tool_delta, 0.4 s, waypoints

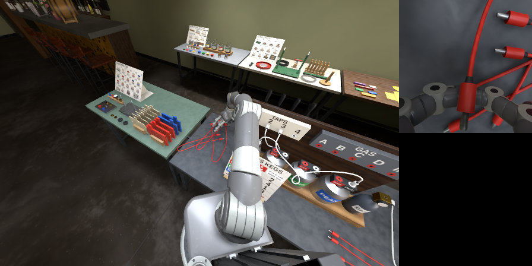R 217 853 784, -10 99 -5, -93 -11 -35, 0, tips 0 -11 157, 30 106 171, 0 7 160, -30 94 177. Base. Camera 1669, 0 77 64, 100 0 0

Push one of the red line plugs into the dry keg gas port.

R513491520498500505501t500513492i500493504m500478485r500500500
